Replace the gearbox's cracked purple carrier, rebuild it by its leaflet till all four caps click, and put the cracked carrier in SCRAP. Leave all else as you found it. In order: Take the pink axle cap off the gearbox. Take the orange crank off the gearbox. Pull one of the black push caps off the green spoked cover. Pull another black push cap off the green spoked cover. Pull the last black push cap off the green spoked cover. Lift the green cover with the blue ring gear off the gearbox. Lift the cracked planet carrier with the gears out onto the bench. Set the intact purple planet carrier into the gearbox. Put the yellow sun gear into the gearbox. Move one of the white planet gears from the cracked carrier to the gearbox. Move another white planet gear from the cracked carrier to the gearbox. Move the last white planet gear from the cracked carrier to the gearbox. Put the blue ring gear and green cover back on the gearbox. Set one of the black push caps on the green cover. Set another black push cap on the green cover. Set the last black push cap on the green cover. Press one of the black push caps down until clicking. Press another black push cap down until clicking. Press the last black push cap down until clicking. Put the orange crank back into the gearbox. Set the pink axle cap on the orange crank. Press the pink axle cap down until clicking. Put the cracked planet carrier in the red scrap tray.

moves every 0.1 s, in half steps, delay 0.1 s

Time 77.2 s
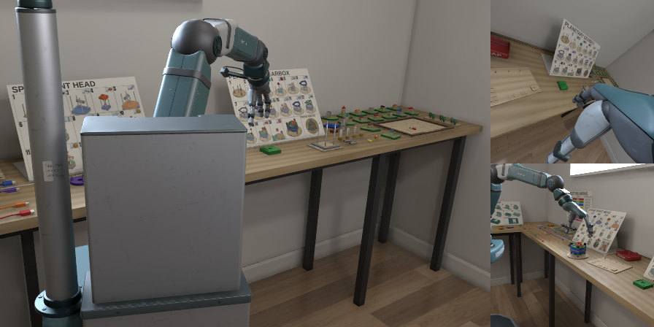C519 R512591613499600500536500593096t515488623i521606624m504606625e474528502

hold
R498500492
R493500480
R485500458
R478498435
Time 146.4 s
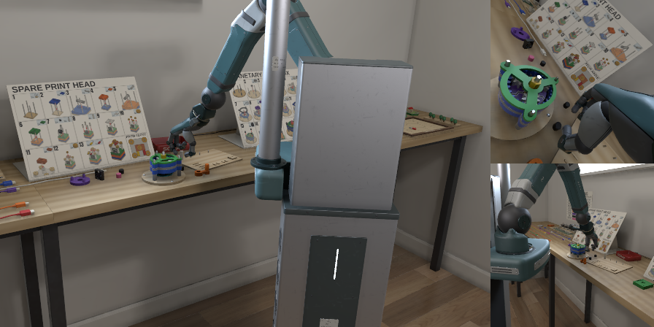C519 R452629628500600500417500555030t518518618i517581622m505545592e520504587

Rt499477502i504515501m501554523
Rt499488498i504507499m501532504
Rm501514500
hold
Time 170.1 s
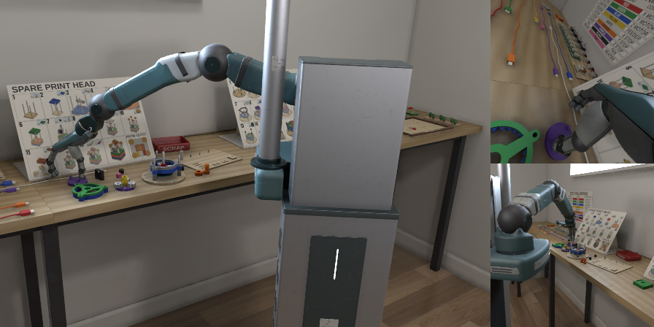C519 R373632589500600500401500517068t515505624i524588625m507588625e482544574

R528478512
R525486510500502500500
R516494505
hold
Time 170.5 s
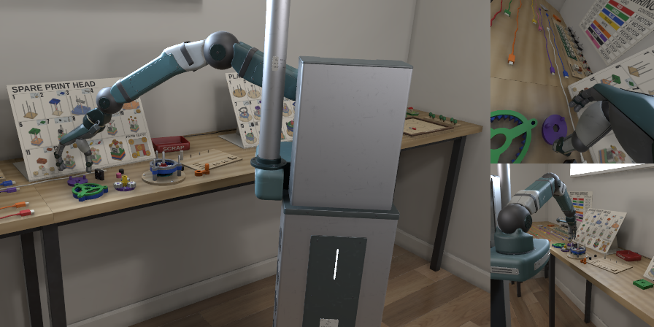C519 R378629591500600500402500519068t515505624i524588625m507588625e485537574

hold
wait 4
R501508498
R502518497
R504532495
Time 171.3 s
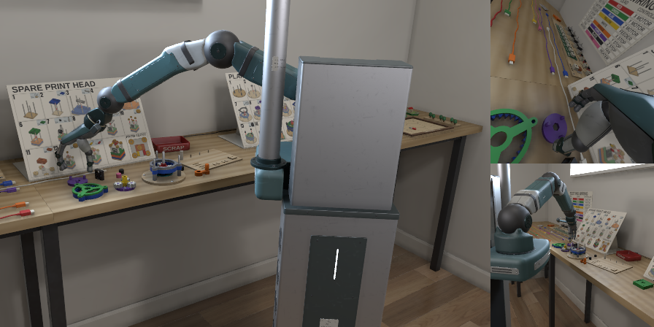C519 R378630591500600500402500519068t515505624i524588625m507588625e485538574

R502540497
R500536497
R501526498
R501514498
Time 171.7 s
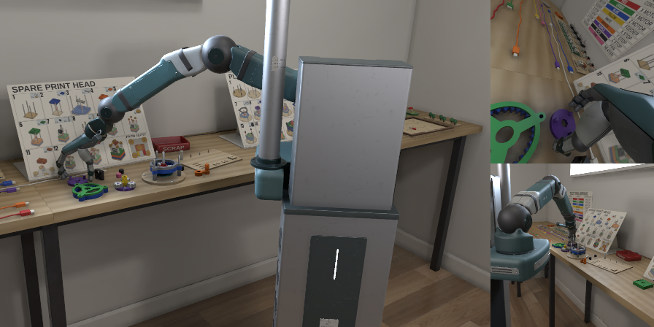C519 R379638590500600500402500518068t515505624i524588625m507588625e483542574

hold
hold
Rt500511500i500489500m500489501
Rt500504500i500498500m500498500
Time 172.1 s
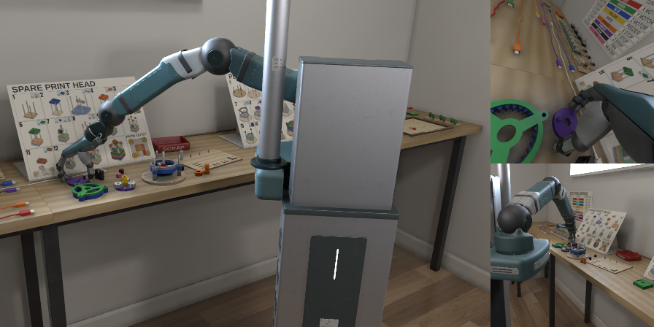C519 R378638590500600500402500518065t515506624i524586625m507587625e483542574

Rt501508500i500497500m500496500
Rt501510499i500497500m500495499
Ri500495500
Ri500495500
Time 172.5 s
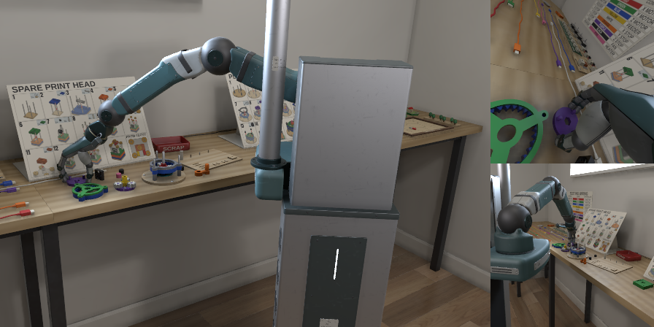C519 R379638590500600500402500518053t515514624i524582625m507582625e483542574

Rt500508500i500494500m500494500
hold
Rt500508499m500494499
R502498501m500494499
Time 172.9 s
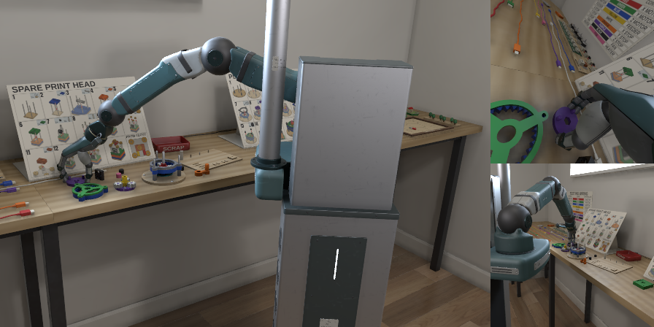C519 R378638590500600500402500518051t515515625i524580626m507581625e483542574

R502486501
R506464502
R515444504
R535442510500502500500
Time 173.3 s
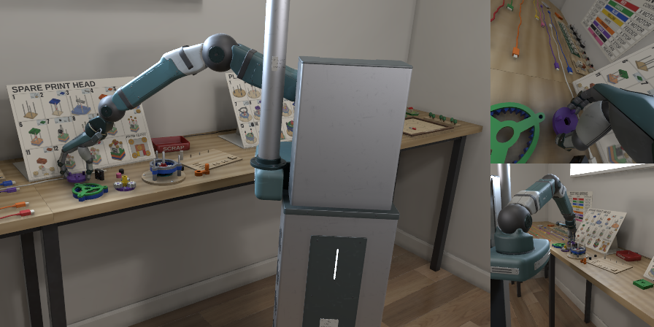C519 R380632590500600500402500519051t515514624i524580626m507581625e485537574

R560450517500504500500
R581458524500506500500
R593460528498508499500
R597460529498510499500
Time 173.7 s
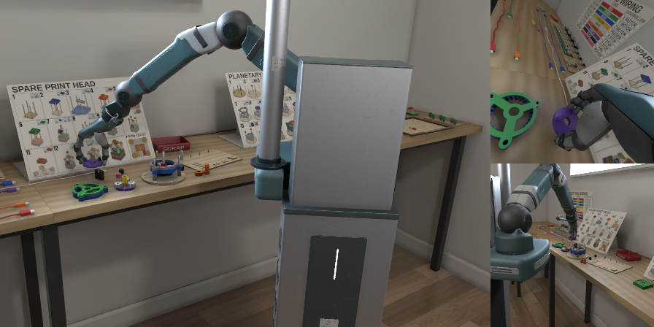C519 R395622595499600500403499523051t515514624i524580626m507581625e496520575

R597460529500508497500
R599464530500508497500
R600470531498510499500
R602476533500512500500
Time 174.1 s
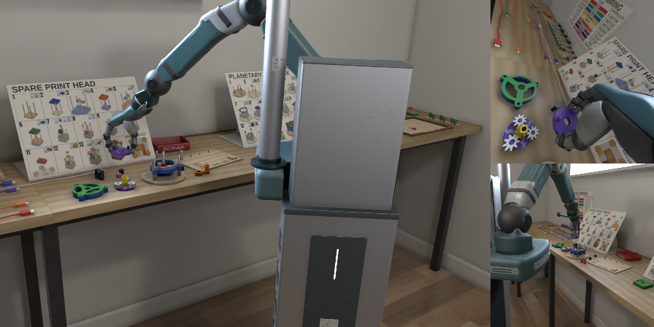C519 R416615601499600500405500530051t515514624i524580626m507581625e511507575

R602482533500512500500
R594490529500512497500
R581498526500510497500
R558508520500508497500
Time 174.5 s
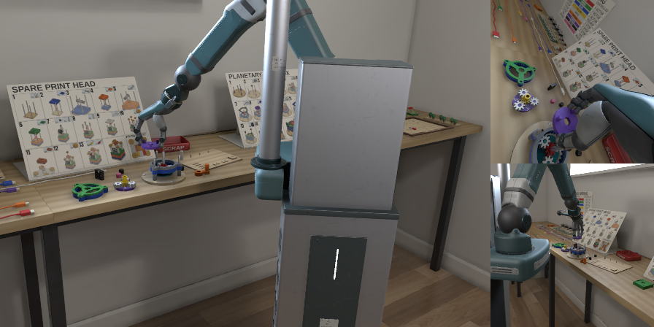C519 R436612606499600500407499538051t515514624i524580626m507581625e523499575

R533518513
R515518507
R505510504
R502502501500500500500
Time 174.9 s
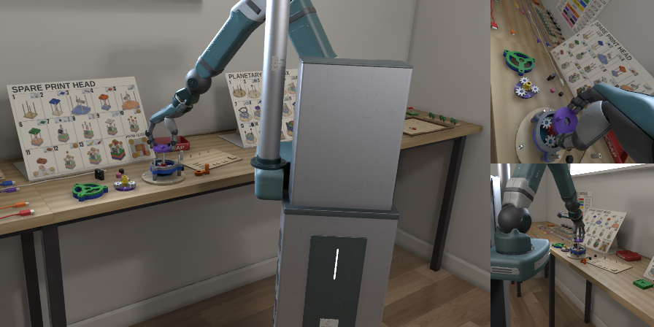C519 R440615608500600500408500539051t515514624i524580626m507580625e524499576

hold
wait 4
R500508500t501509499
R503518500
R503530500
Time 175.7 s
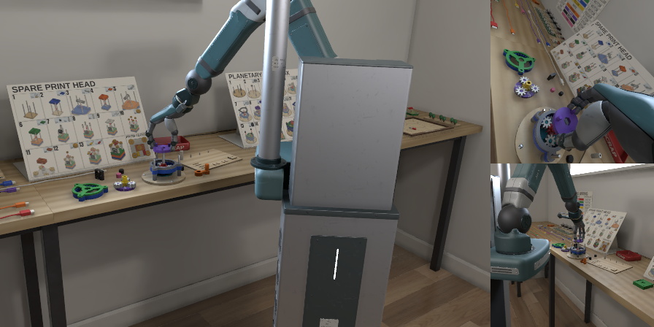C519 R440616608500600500408500539051t515514624i524580626m507581625e523499576

R503538500
R500538500
R500532500
R500520500
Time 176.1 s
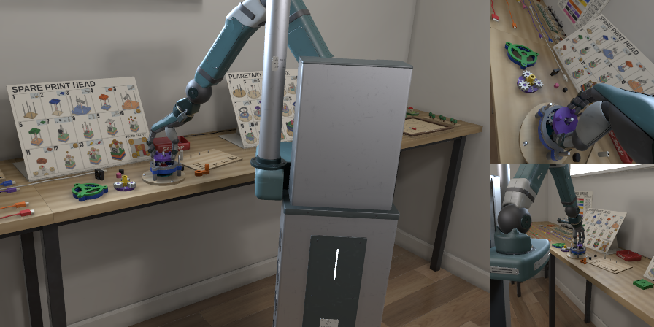C519 R440624608500600500408500539051t515514624i524580626m507581625e518502578

R500512500
hold
hold
hold
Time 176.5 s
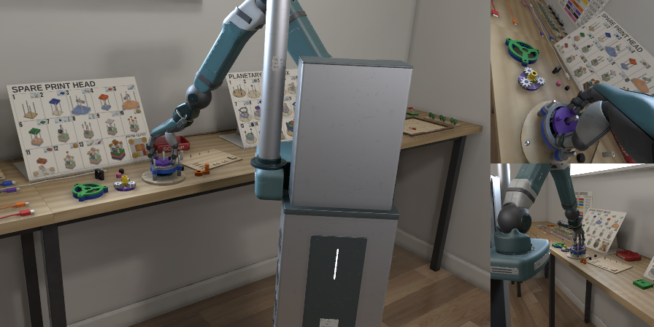C519 R440626608500600500408500539051t515514624i524580626m507580625e517503579

Rt501505500i499498500m500497500
Rt501500500i500500501m500499500
Rt500498500i500502500m500502500
R502502501t500496500i500505500m500505500
Rt500496500i500505500m500505500
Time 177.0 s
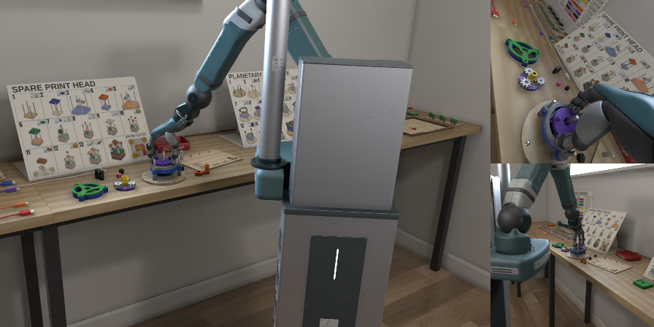C519 R440626608500600500408500539055t516512624i524581626m507582625e517503579

Ri500505500m500504500
Rt500498500i500504500m500503500
hold
R500496500i500503500m500502500
R500484500
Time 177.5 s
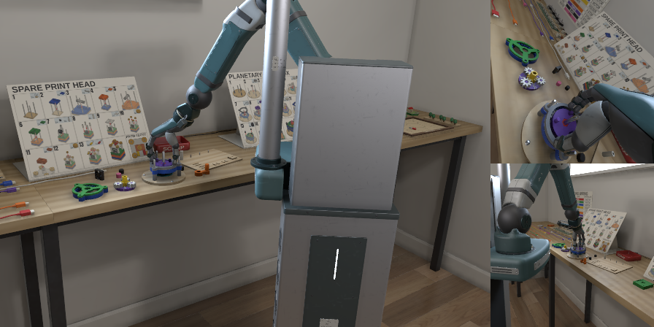C519 R441626608500600500408500539062t515509624i524586626m507586625e517503579

R499472502i500500499m500499500
R499468502
R500476500i500499500
R500488500
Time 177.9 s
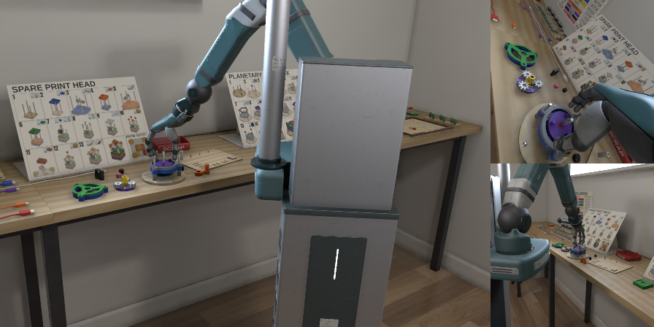C519 R440621608500600500408500539063t515509624i524586625m507586625e521500577

Ri500499500
R500500500
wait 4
R500494500
R500486500
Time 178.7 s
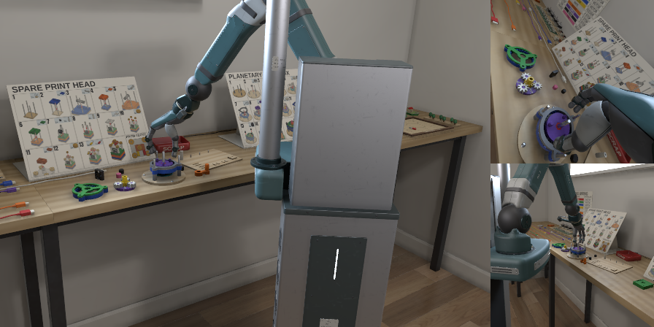C519 R440620608500600500408500539062t515508624i524585625m507586625e521500577

R500482500
R500484500
R500490500
hold
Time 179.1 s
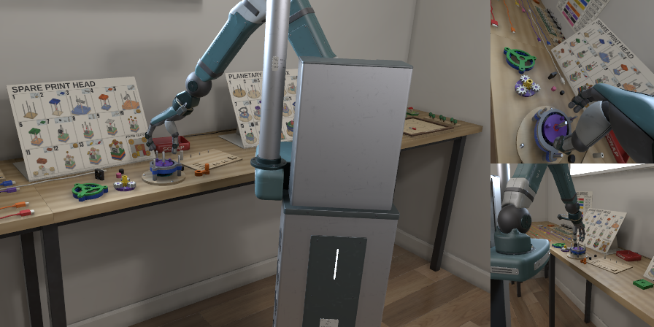C519 R440616608500600500408500539062t515508624i524585625m507586625e523499576

hold
hold
R498490499t500512500i500487500m500488500
R495480496
R481478482500496500500t500512500i500488500m500488500
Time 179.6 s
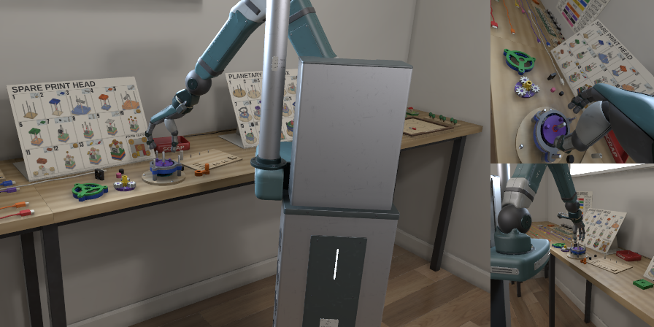C519 R440614607500600500408500539046t515516624i524576625m507577625e524498576

R465484467500490500500t500510500i500493500m500489500
R446496452500486500500t500508500m500495500
R435506440500484500500t500502500i500495500m500495500
R431518435500484500500t499500500i500499500m500499500
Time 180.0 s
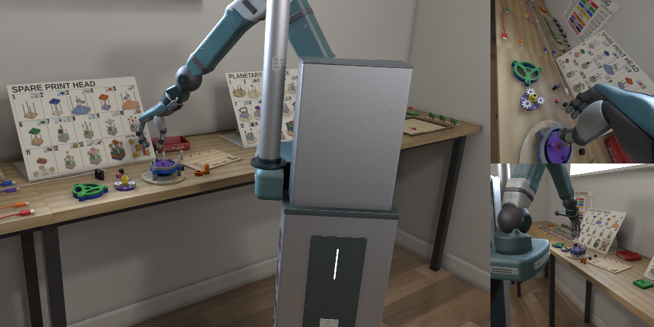C519 R430613599501600500405501531028t515526624i524569625m507569625e519500573

R433530436500484500500t500503499i500498499m500497499
R444544448500488503500t500503500i500499500m500499500
R460554463500492503500t500503500i500498500m500498500
R476546476499494502500t500506499i500497500m500497499
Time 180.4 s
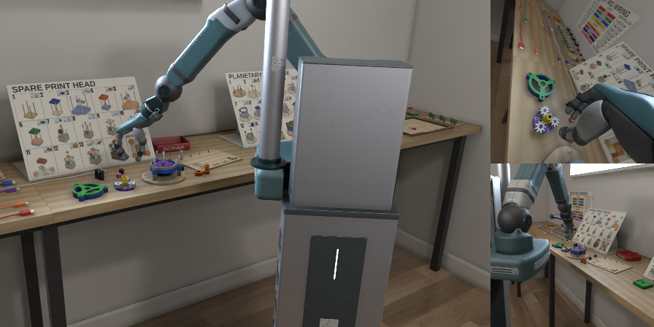C519 R418622588500600500402500522024t515527624i524567625m507566625e508507572

R487530484t500501500i500499500m500499500
R495512493t500499500m500501500
R500504497
R501502498500500500500i500501500
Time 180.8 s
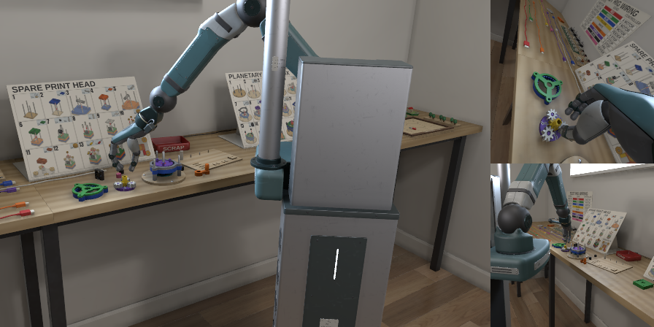C519 R416626586500600500402500521023t515528624i524565625m507566625e505510571

hold
hold
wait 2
R501504496
R501510493500498500500
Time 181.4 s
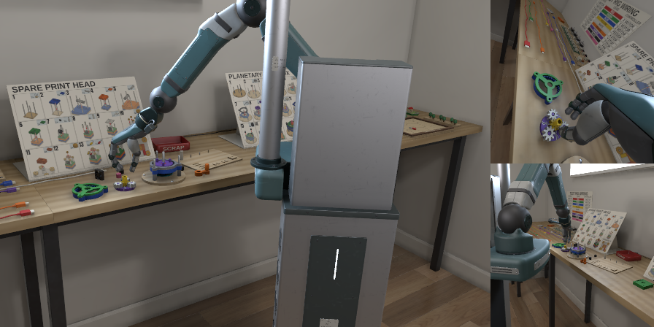C519 R416626586500600500402500520024t515528624i524566625m507566625e505510571

R500522490
R499528492500498500500
R499526494
R500518497
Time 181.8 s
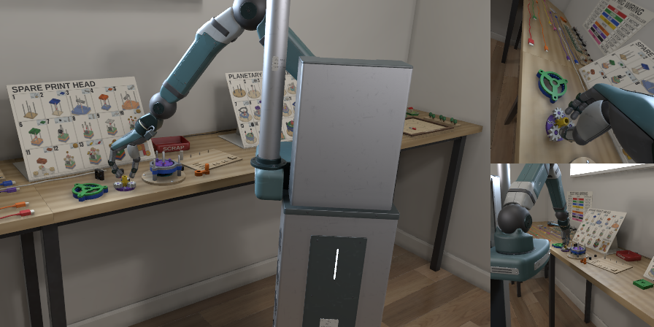C519 R416631584500600500402500519024t515528624i524566625m507566625e502513571

R501508498
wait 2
R500500500
Rt500504500i500495500m500494500
Ri500491500m500490500
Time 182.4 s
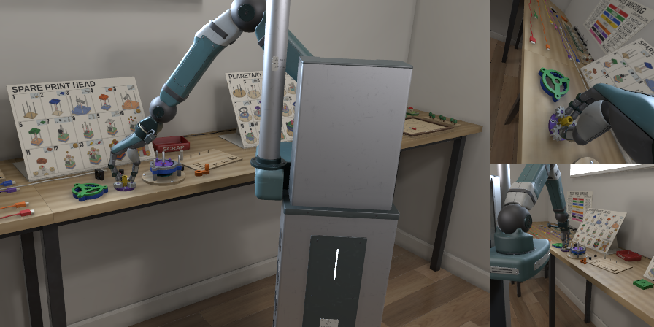C519 R416633584500600500402500519024t515528624i524566625m507566625e502513571

Rt500504500i500496500m500495500
Rt500504500i500495500m500495500
Ri500497500
Rt500504500
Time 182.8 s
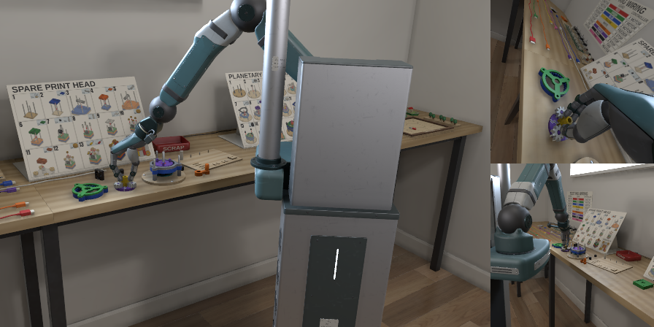C519 R416633584500600500402500519012t515533624i524559625m507559625e502513571

Rt500501500i500499500m500499500
Rt500504499i499498499m499498499
R500498500t501507498i499497499m499496498
R500490500
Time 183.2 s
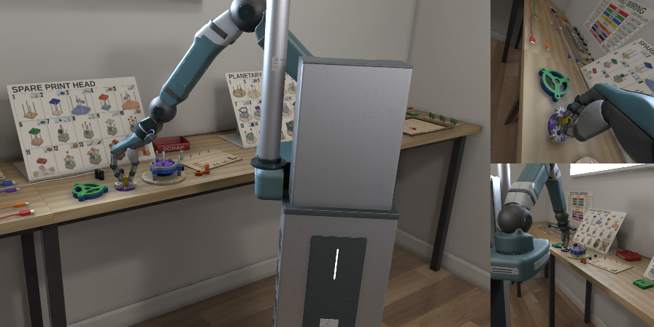C519 R416632584500600500402500519010t515533624i524558625m506557625e502513571

R502478501t501508498i499495499m500496499
R506460505
R511444512500502500500t500507498
R525434523500506500500i499495498
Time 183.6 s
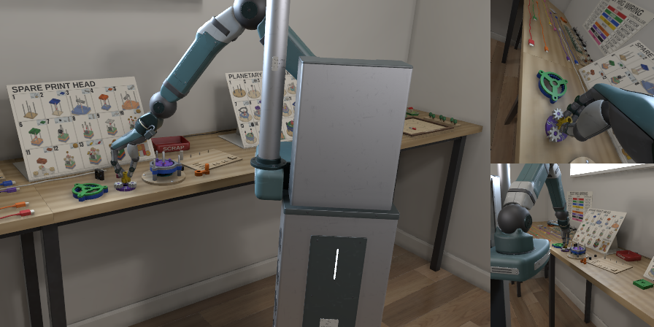C519 R417626585500600500402500519008t516534624i524558626m506556625e506509571

R540428537500510500500
R551432548500512500500
R558444556500514500500
R563464563500516500500
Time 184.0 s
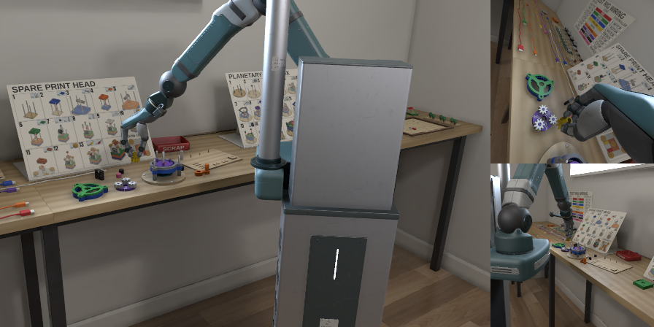C519 R425612593500600500404500526008t515534624i524558625m506556625e519500572

R567480566501516498500
R561494559501516498500
R548504549500512500500
R528514530501508498500
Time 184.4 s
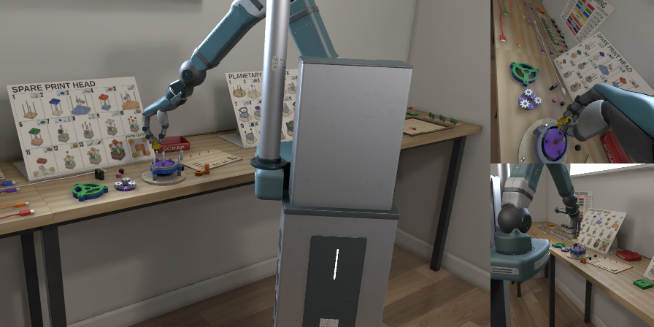C519 R438609605499600500407499537008t515534624i524558625m506556625e527497574

R513520516
R505514507
hold
hold
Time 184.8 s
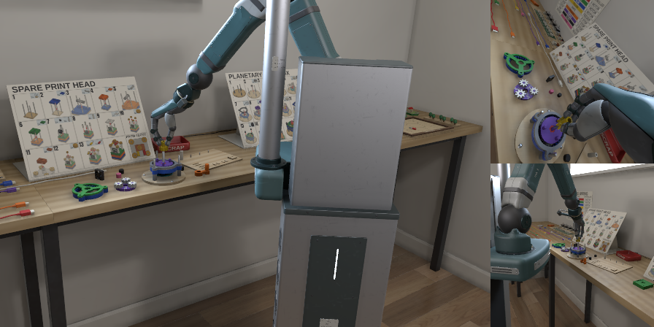C519 R441612608500600500408500539008t515534624i524558625m506556625e527497575

R500500500
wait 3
R500502500
R497506500
R497508500
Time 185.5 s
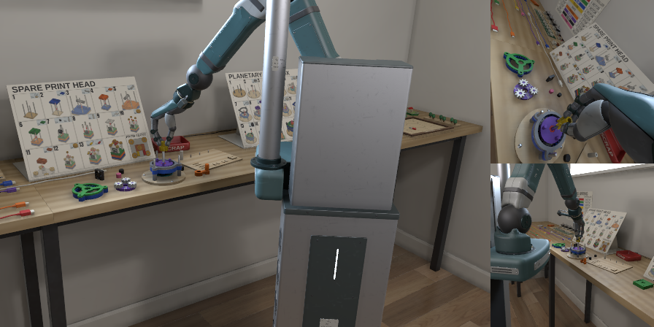C519 R441612608500600500408500539008t515534624i524558625m506556625e526497575

R500508500
R503506500
R501506498
R500504500
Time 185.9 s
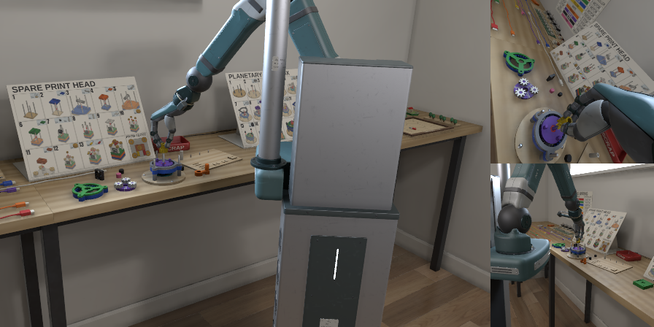C519 R441614608500600500408500539008t515534624i524558625m506556625e525498575

hold
hold
hold
hold
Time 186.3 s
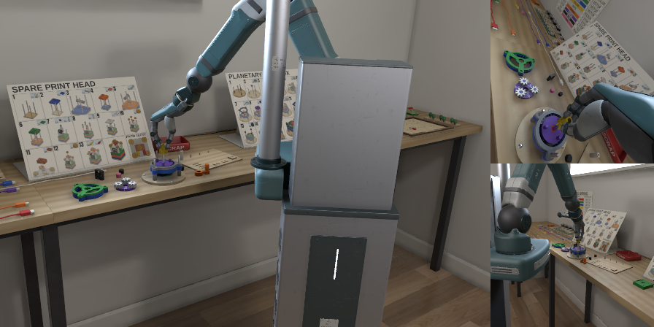C519 R440614608500600500408500539008t515534624i524558625m506556625e525498575

R500510500
R500520500
R500530500
R500534500
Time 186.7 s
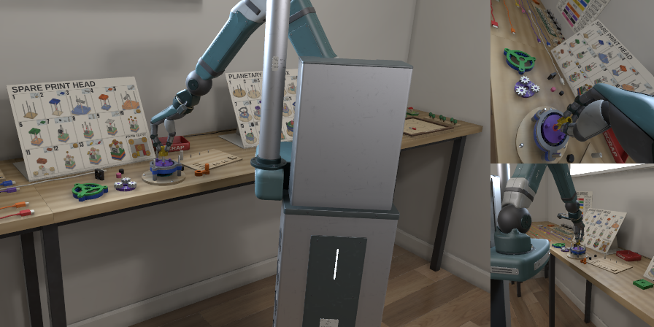C519 R440618608500600500408500539008t515534624i524558625m506556625e522499576

R500530500
R500520500
R501510498
hold
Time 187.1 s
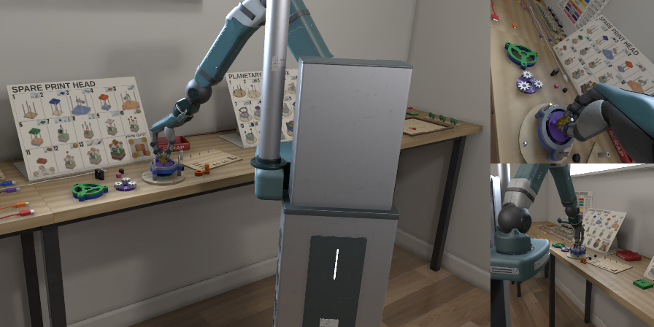C519 R440622608500600500408500539008t515534624i524557625m506556625e519501578

hold
R500500500
Rt500505498i500497499m500498499
Rt500502500i500499500m500499500
Rt500499500i500501500m500501500
Rt500497500i500503500m500503500
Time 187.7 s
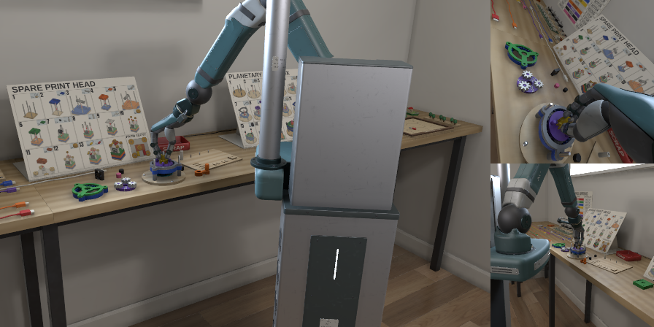C519 R440622608500600500408500539009t515533624i524558626m506556625e519501578

Rt500495500i500505500m500506500
Rt500489500i500511500m500515500
Rt500493500m500512500
Ri500506500m500507500
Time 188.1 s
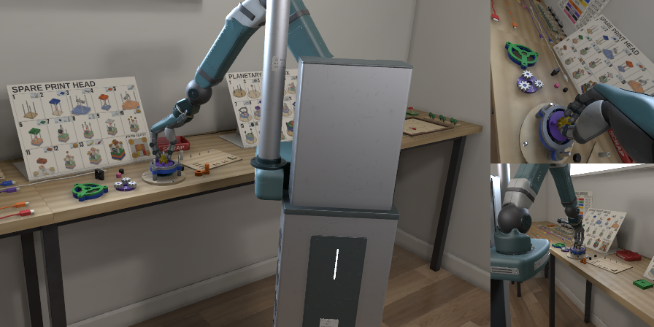C519 R440622608500600500408500539025t515526624i524565625m506566625e519501578

hold
hold
R500498500
R500488500
R500474500
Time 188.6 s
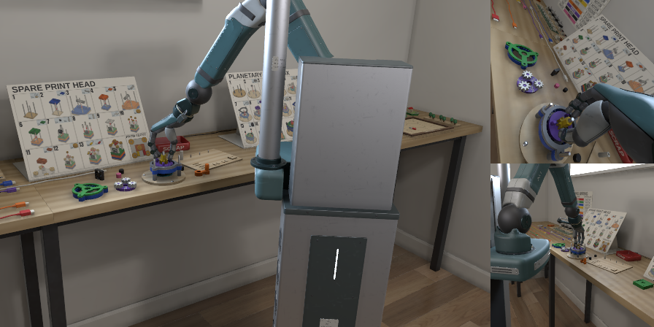C519 R440622608500600500408500539031t515524624i524569625m506570625e520501578

R495454496500500500500
R487446487500498500500
R468464469500492500500
R449490455500486500500
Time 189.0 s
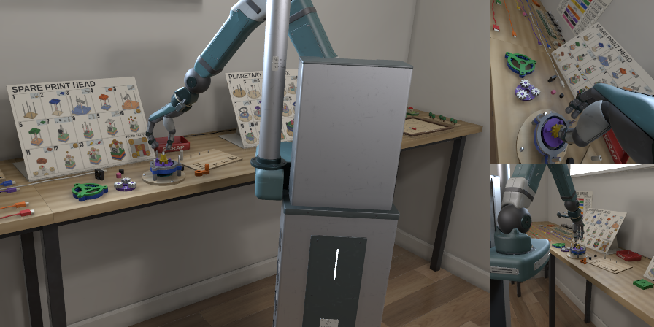C519 R437613605500600500407500537031t515524624i524569625m506570625e524498575

R432508441500484500500
R424516432500482500500
R425530427500482500500
R428542430500484500500
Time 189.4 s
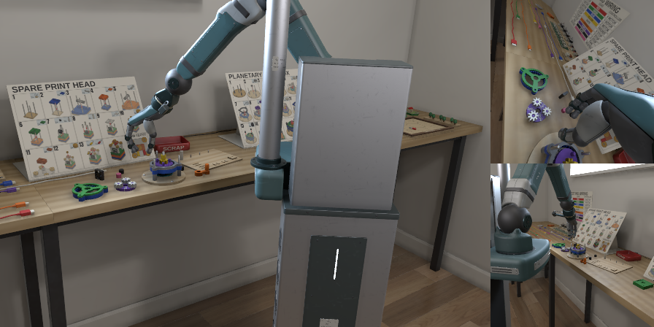C519 R422616592501600500403501525031t515524624i524569625m506570625e514504572

R438550440499486502500
R449550452500490503500
R470542471500494503500
R488532486
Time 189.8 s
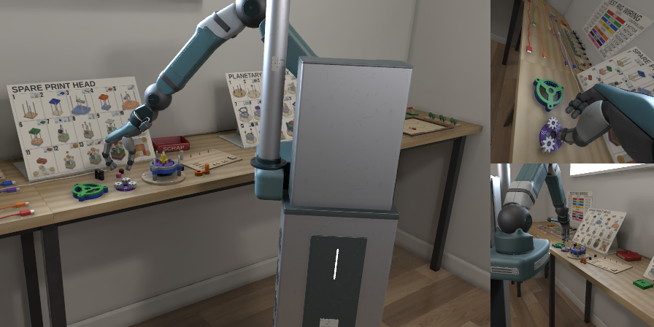C519 R412626582500600500401500517031t515524624i524569625m506570625e503512570

R498516496
R500504497
R501500498500500500500
hold
hold
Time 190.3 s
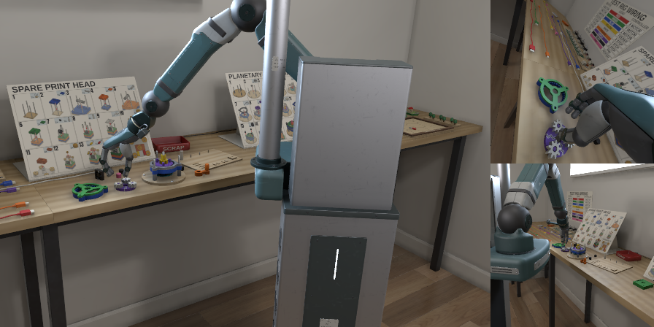C519 R411628581500600500401500517031t515524624i524569625m506570625e502513570

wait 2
R501506496
R499514492500498500500
R500526487
R500534487500498500500
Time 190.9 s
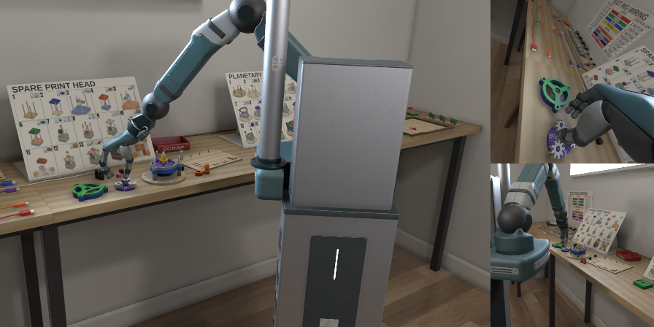C519 R411631580500600500401500516031t515524624i524569625m506570625e500515570

R500530490
R501522496
R500510500
R500504500
